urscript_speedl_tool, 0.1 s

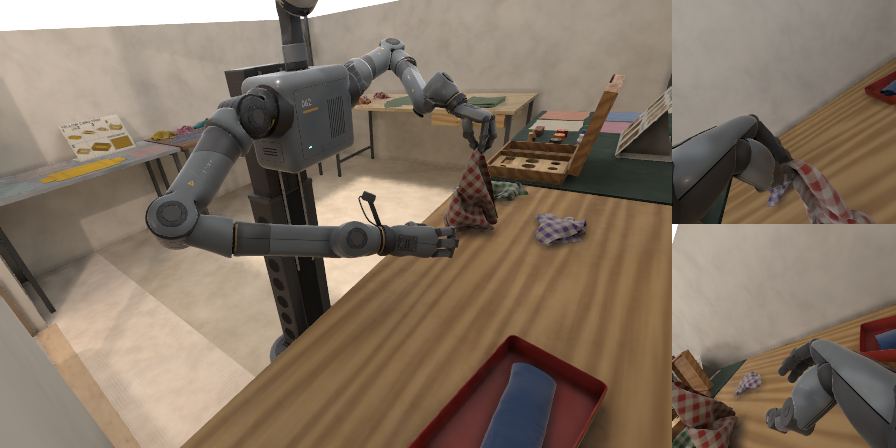R 189 403 675, 57 34 75, 80 -1 -60, 49, tips 17 14 123, 27 80 124, 6 80 124, -16 81 121. L 381 306 944, 11 97 -24, -73 24 64, 0, tips 16 -38 124, 24 -51 125, 6 -51 125, -13 -48 121. Base. Camera 1379, -5 47 88, 99 11 0

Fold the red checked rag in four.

speedl(in_tool([0.000, 0.000, 0.000, 0.00, 0.00, 0.00]), a=5) # right
rq_move(123) # right
set_thumb([0.000, 0.000, 0.000]) # right
set_index([0.000, 0.000, 0.000]) # right
set_middle([0.000, 0.000, 0.000]) # right
set_ring([0.000, 0.000, 0.000]) # right
speedl(in_tool([0.081, -0.097, -0.077, 0.17, 0.09, 0.11]), a=5) # left
rq_move(254) # left
set_thumb([0.000, 0.000, 0.000]) # left
set_index([0.000, 0.000, 0.000]) # left
set_middle([0.000, 0.000, 0.000]) # left
set_ring([0.000, 0.000, 0.000]) # left
set_base([0.000, 0.000, 0.00])
